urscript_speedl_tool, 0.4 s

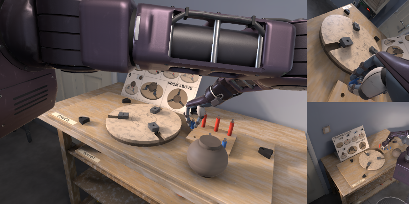R 153 318 562, 0 100 0, -76 0 65, 7, tips 13 28 104, 20 46 106, 5 50 105, -9 35 51, -18 34 47. Base. Camera 1239, 2 40 92, 100 -5 0

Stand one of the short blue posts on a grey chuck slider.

speedl(in_tool([0.118, 0.197, -0.049, 0.02, -0.05, -0.52]), a=5)
rq_move(255)
set_thumb([0.000, 0.000, 0.000])
set_index([0.000, 0.000, 0.000])
set_middle([0.000, 0.000, 0.000])
set_ring([0.000, 0.000, 0.000])
set_little([0.000, 0.000, 0.000])
set_base([0.000, 0.000, 0.000])
